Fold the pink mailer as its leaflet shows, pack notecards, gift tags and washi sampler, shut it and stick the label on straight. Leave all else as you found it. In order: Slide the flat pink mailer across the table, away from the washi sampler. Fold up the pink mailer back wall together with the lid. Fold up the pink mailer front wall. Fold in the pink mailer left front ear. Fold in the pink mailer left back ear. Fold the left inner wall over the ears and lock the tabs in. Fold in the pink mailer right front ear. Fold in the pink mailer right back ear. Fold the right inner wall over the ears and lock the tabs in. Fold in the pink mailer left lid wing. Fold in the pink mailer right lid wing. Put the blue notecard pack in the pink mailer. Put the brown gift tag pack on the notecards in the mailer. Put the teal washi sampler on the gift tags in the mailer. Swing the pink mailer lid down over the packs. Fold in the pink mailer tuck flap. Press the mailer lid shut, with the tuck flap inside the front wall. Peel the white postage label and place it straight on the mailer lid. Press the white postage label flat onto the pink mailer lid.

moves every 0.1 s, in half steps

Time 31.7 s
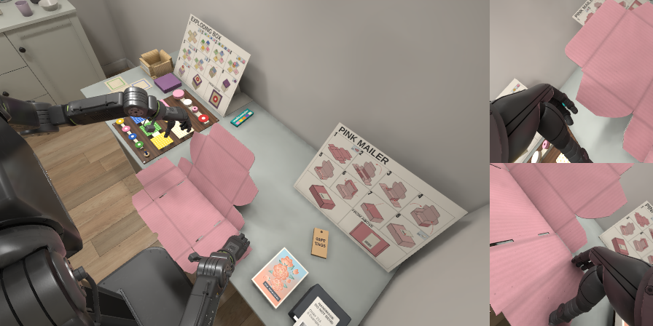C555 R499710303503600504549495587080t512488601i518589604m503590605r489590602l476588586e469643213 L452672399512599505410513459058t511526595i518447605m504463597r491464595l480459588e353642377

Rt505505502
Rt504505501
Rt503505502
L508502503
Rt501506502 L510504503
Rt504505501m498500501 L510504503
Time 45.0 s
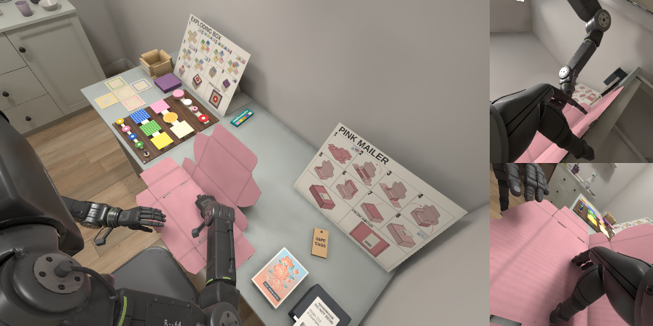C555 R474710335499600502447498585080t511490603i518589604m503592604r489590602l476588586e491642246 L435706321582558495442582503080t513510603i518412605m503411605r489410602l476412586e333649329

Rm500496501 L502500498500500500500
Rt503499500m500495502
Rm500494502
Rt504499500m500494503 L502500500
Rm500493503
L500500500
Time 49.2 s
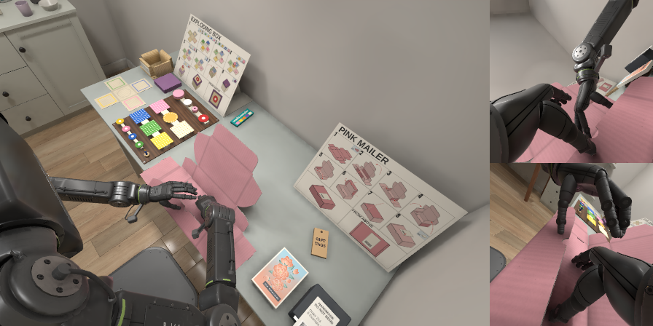C555 R474710335499600503448497585080t513490603i518589604m503589606r489590602l476588586e491642246 L459693339577563504437577495080t518507603i518412605m503411605r489410602l476412586e343654333

Rt503503500 L454466469503508492500t486498499
L418458467502502504500t495500499
Rt502503500 L391466473501494520500t501500500
Rm501489502 L379476482500492530500
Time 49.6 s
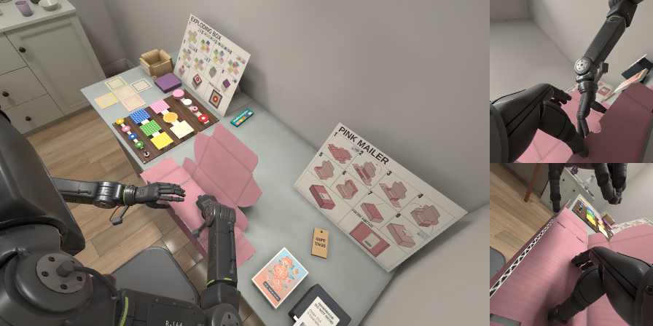C555 R474710335499600503448497585080t514490602i518589604m504589605r489590602l476588586e491642245 L448687334576565503435576497080t508506603i518412605m503411605r489410602l476412586e332649330

L378486494500490536500t502502501
L389496517497488540500t503504500
Rm501489502 L401506538495486542500t503504500
L413514551495484544500t502503500
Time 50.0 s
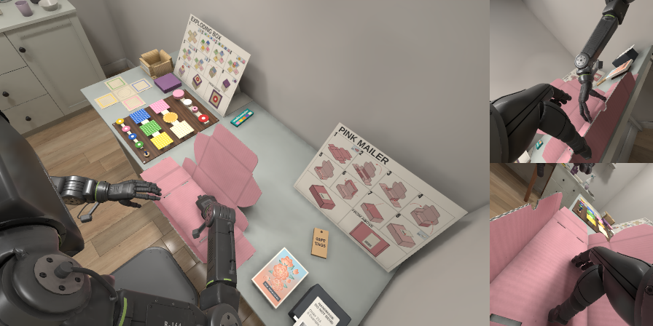C555 R474710335499600503448497585080t514490602i518589604m504589605r489590602l476588586e491642245 L429686335560580506421560491080t510509603i518412605m503411605r489410602l476412586e316636326

L420518553495482544500
Rm501490502 L429522546493478542500
L436522534493476540500t501500500
L443522514492470536500
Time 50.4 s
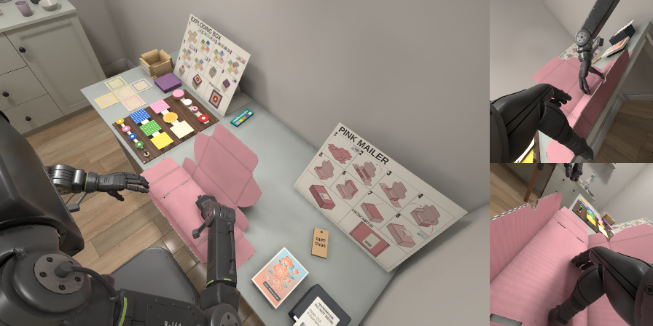C555 R474710335499600503448497585080t514490602i518589604m504589605r489590602l476588586e491642245 L415690343539592508410539479080t511510603i518412605m503411605r489410602l476412586e311629323

L448522499492466534500t501500500
L451524487490464529500
Rm501491501 L458532491490466529500
L476550506490476529500
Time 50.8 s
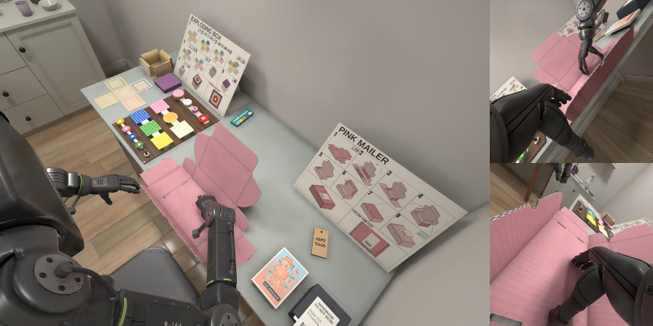C555 R474710335499600503448497585080t514490602i518589604m503589605r489590602l476588586e491642245 L406694342520598508411522460080t513510603i518412605m503411605r489410602l476412586e313626307

L491558521490486527500
Rt502503501 L501544522493494520500
hold
Rm501491502
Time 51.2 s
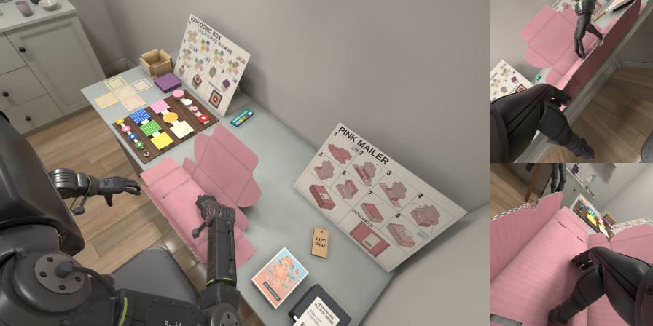C555 R474710335499600503448497585080t514490602i518589604m504589605r489590602l476588586e491642246 L405702345508600504412509454080t513510603i518412605m503411605r489410602l476412586e318631306

hold
hold
hold
Rm501491503
hold
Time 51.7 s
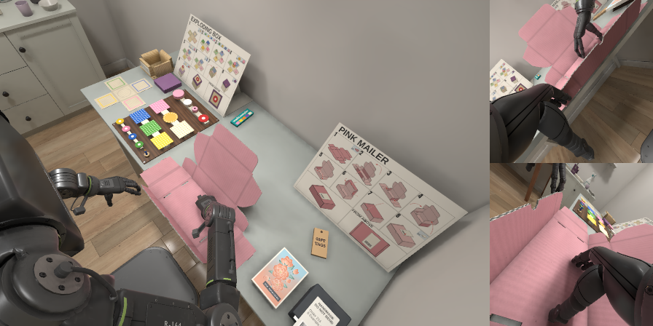C555 R474710335499600503448497585080t514490602i518589604m503589605r489590602l476588586e491642246 L405702345507600504412509454080t513510603i518412605m503411605r489410602l476412586e318631306

hold
Rm501492502
hold
hold
Rm501492502
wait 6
Rm501493502
hold
L511502511
L532502530
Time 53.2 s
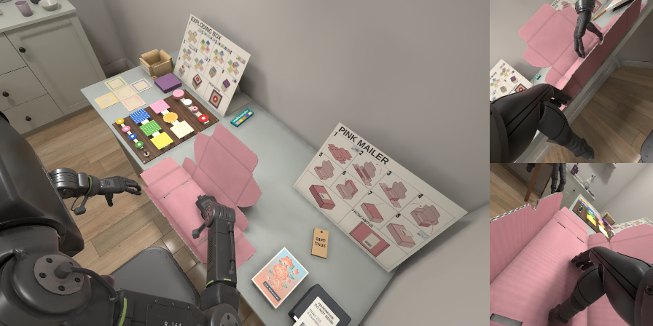C555 R474710335499600503448497585080t513491602i518589604m503589605r489590602l476588586e491642245 L405702345507600504412509454080t513510603i518412605m503411605r489410602l476412586e318632306

L555502546
L571502549
L582502535
L588502510e563556524
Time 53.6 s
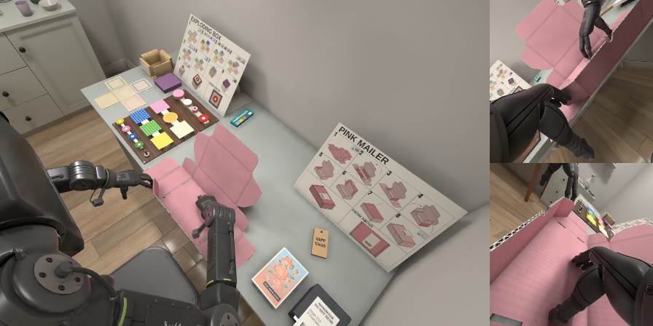C555 R474710335499600503448497585080t513491602i518589604m503589605r489590602l476588586e491642245 L417702352507600504412508454080t513510603i518413605m503411605r489410602l476412586e325641312

L585504483e557546520
Rm501493501 L577510459e547536513
L560516440i501497499e536524504
L539520426i501496499e518510495
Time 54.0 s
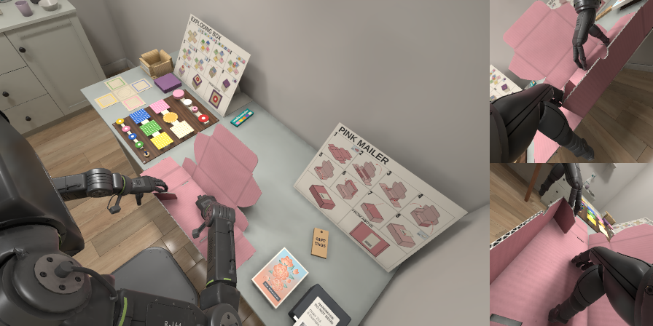C555 R474710335499600503448497585080t514490602i518589604m503589605r489590602l476588586e491642245 L429704346507600504412508453080t513510603i517412605m503411605r489410602l476412586e334648314

L518516435e504500496
Rm501494502 L506504462i501498499e496498504
L497492510e490502525
L492482562
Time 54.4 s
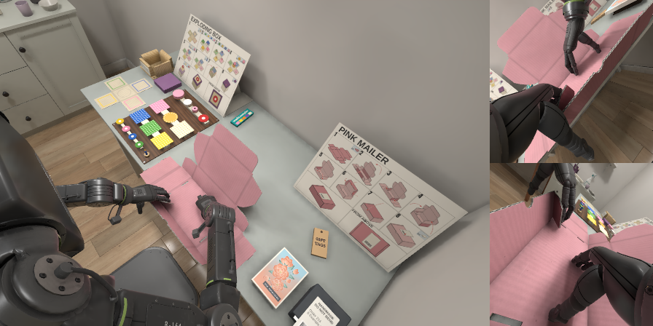C555 R474710334499600503448497585080t514491603i518589604m503590605r489590602l476588586e491642246 L430705341507600504412509453080t513510603i518409603m503411605r489410602l476412586e334648315

L485482603
L476486625i500501501
Rt501502500 L475492633
L481494635i499502501
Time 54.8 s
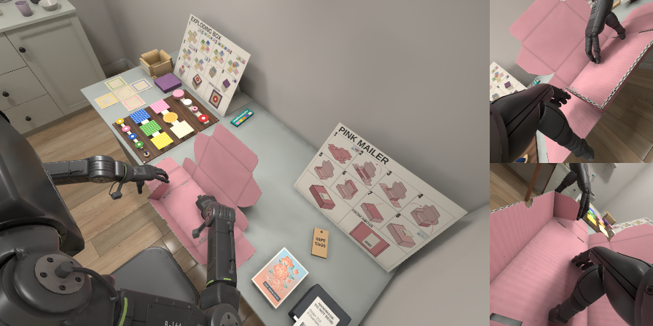C555 R474710335499600503448497585080t514491602i518589604m504590605r489590602l476588586e491642246 L426703361507600504412508454080t513510603i518410604m503411605r489410602l476412586e331648331

L497498634
L518500631
L540500625
Rm501493503 L563498616
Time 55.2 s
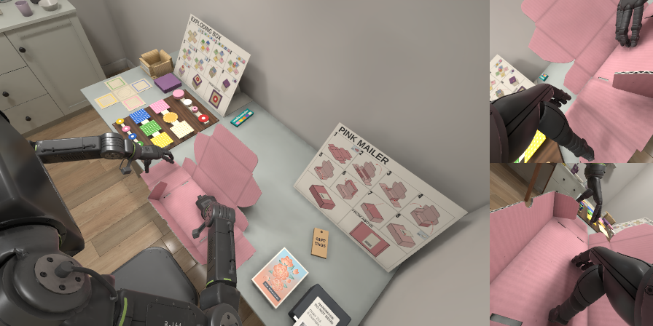C555 R474710335499600503448497585080t514490602i518589604m504590605r489590602l476588586e491642245 L429703383507600504412508454080t513510603i517411604m503411605r489410602l476412586e333647349

L580498595
L590498564498500504500
L585498519498500506500
Rm500494502 L570498472
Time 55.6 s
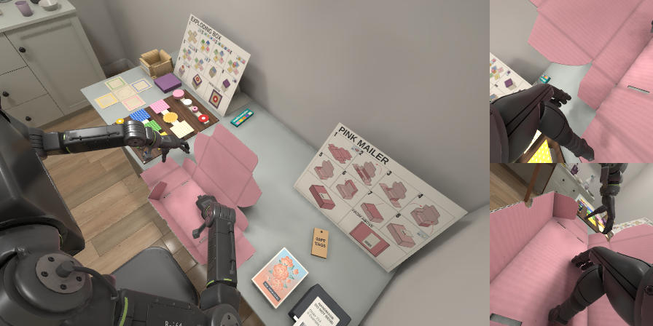C555 R474710335499600503448496585080t514490602i518589604m504589606r489590602l476588586e491642245 L443702392505600503412506454080t513510603i517411604m503411605r489410602l476412586e347650359

L542498441500498500500
L505500422502496494500
L473500418505494490500
L455502419505492490500
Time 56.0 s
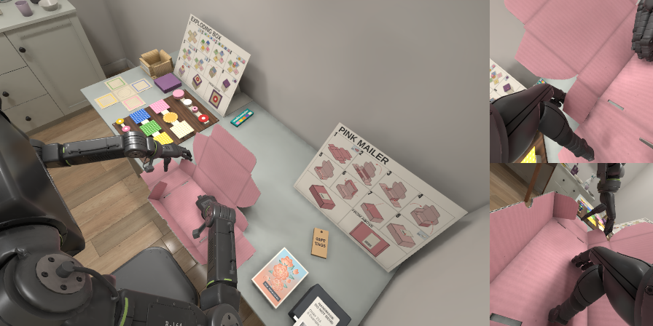C555 R474710335499600503448497585080t514490602i518589604m504589606r489590602l476588586e491642245 L444702381508600504413509451080t513510603i516409603m503411605r489410602l476412586e349654351

L455504415505490492500i502501501
L468506412504488494500i502502501
L488504409502486496500i502501501e487504397
Rm500495501 L514504411502482496500e513508397
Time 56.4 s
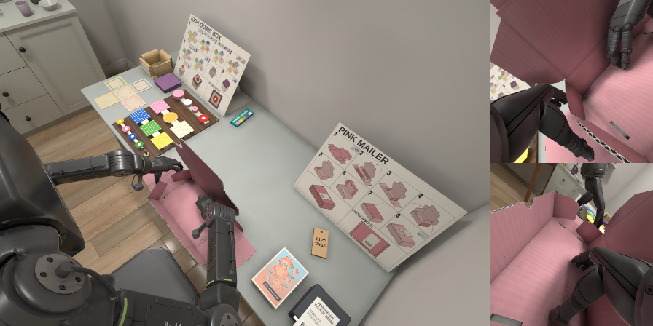C555 R474710335499600503448497585080t513490602i518589604m503589606r489590602l476588586e491642245 L439703366511599507417513445080t513510603i517411604m503411605r489410602l476412586e343654335

L537504418504480496500i502500500e536512414
L559504430504478494500i502500500e554516437
L569502448504480496500e564518470
Rm501495502 L574502473502484496500i502498499e568518498
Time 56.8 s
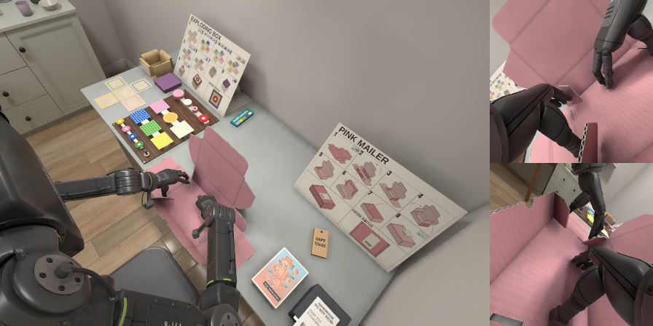C555 R474710334499600503448497585080t513491602i518589604m503590605r489590602l476588586e491642246 L449703355513599511425517436080t511510603i518414605m503411605r489410602l476412586e350656323

L563502492502488498500t503501500i501497499e559516514
Lt503501500i501496499
L518500501500498500500i500495498
Li500496498
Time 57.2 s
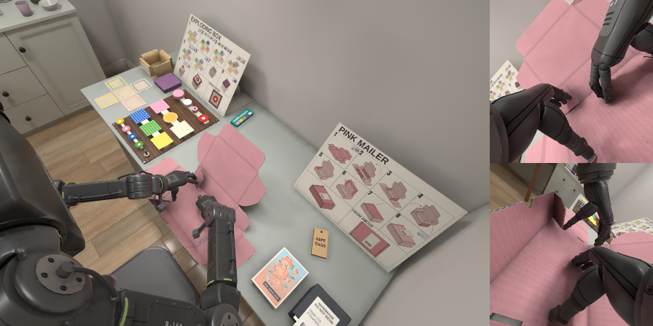C555 R474710334499600503448497585080t514491602i518589604m504590605r489590602l476588586e491642245 L455703355513598512428518433080t513511603i519411604m503411605r489410602l476412586e358658325

Li500497499
hold
Li500498500
hold
L500500502i499500500
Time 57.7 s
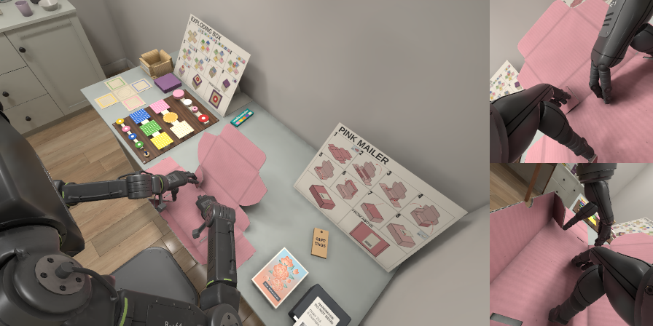C555 R474710334499600503448497585080t514491602i518589604m503590605r489590602l476588586e491642245 L455703355513598512428517433080t513510603i518409604m503411605r489410602l476412586e358658325

L498502502i499500500
hold
Rt500503500
Li500501500
Rm500494502
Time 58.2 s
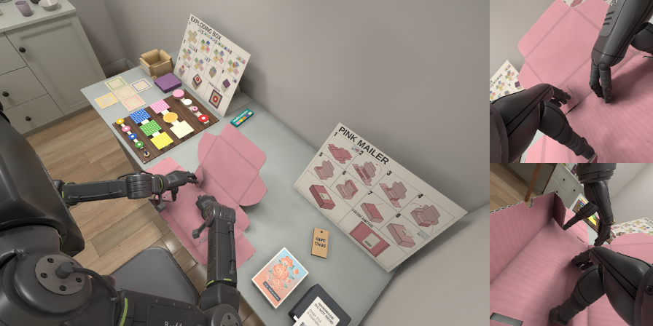C555 R474710334499600503448497585080t514491602i518589604m503590605r489590602l476588586e491642245 L455703355513598512428518433080t513510603i517410604m503411605r489410602l476412586e358658325

hold
hold
Rt500503501
Lt500501499
hold
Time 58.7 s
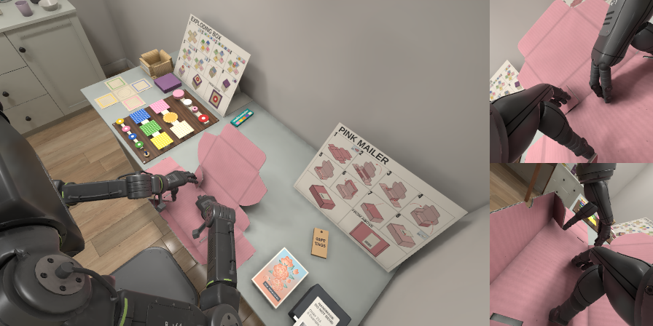C555 R474710334499600503448497585080t513491602i518589604m503590605r489590602l476588586e491642245 L455703355513598512428517433080t513510603i517411604m503411605r489410602l476412586e358658325

Li501501500
hold
Rm501493502
Lt500499500i500502501
Li500504501
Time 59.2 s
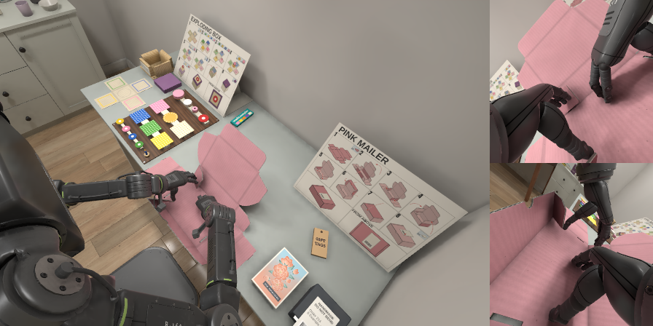C555 R474710334499600503448497585080t513491602i518589604m503590605r489590602l476588586e491642245 L455703355513598512428517433080t513510603i518412604m503411605r489410602l476412586e358658325

Lt500498501i500505502
Lt501497501i500504501
Lt501497501i500504501
Lt501497501
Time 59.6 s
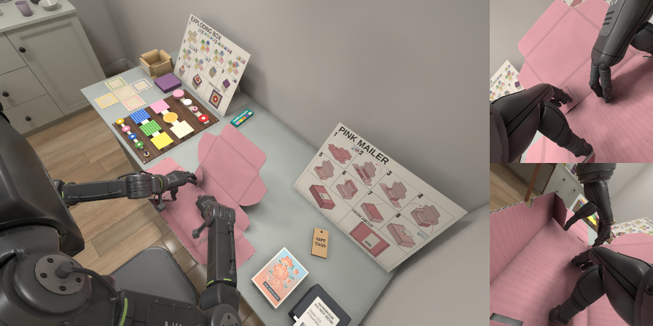C555 R474710334499600503448497585080t513491602i518589604m503590605r489590602l476588586e491642245 L455703355513598512428517433080t513507604i518418606m503411605r489410602l476412586e357658325

Li500503501
Lt501499500
hold
Lt501501499
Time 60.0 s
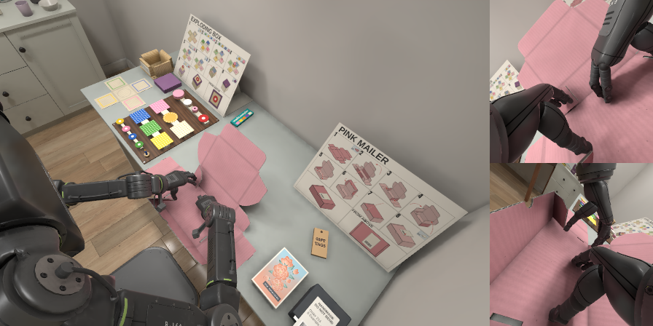C555 R474710334499600503448497585080t513491602i518589604m503590605r489590602l476588586e491642245 L455703355513598512428517433077t513505604i518420606m503411605r489410602l476412586e357658325

hold
hold
Li500499499
L494486500498502500500e491498513
L480454495498506502500i500498499e473496538
